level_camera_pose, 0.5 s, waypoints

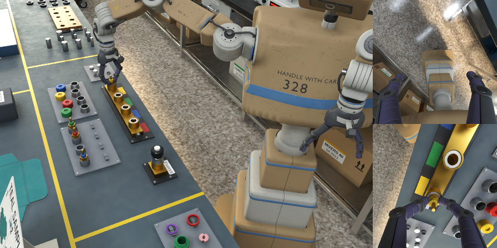R -283 765 1225, 0 100 0, -67 0 -75, 16, tips 0 -19 145, 0 13 146. L 420 635 693, 0 100 0, -99 0 15, 126, tips 0 75 146, 0 -74 147. Base. Camera 828, 2 63 78, 100 -4 0
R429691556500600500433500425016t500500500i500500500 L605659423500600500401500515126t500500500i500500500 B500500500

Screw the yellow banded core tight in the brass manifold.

R429691556500600500435500424001t500528486i500461474
